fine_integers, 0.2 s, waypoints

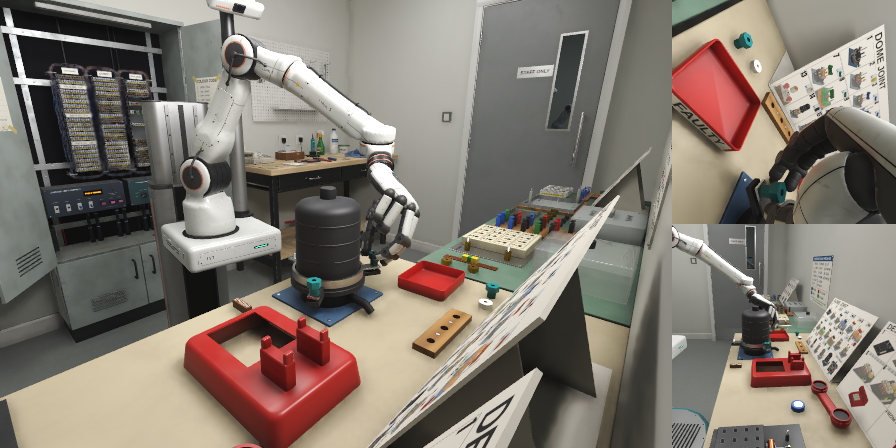R 632 152 90, -1 -57 -82, 100 -1 -1, 26, tips 22 43 176, 35 91 178, 9 89 178, -14 58 85, -31 58 76. Base. Camera 1123 -361 361, -74 61 -29, 63 77 1
63229,15170,8960,18870,18737,-5932,2551,2220,4307,17570,3454,9079,17806,911,8897,17761,-1369,5785,8458,-3069,5781,7617,0,0,0

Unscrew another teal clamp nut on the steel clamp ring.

63407,15281,8910,22215,15477,-7115,2737,2235,4314,17552,3453,9107,17816,911,9060,17758,-1369,5735,9008,-3019,5632,8167,-6,-33,0
